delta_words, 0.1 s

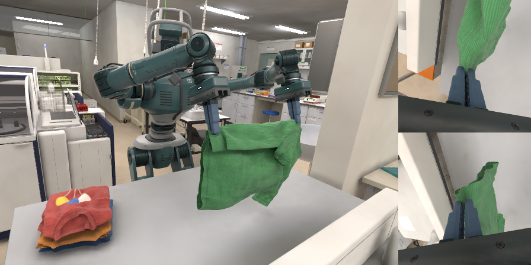R 47 143 540, 21 94 -28, -52 35 78, 4. L 338 143 735, 19 94 -29, -52 34 78, 3. Base. Camera 1292, 2 27 96, 100 -6 0

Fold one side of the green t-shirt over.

R left 2 up 1 near 1 open 2 L right 1 away 1 tipaway 0 close 3 B500500500
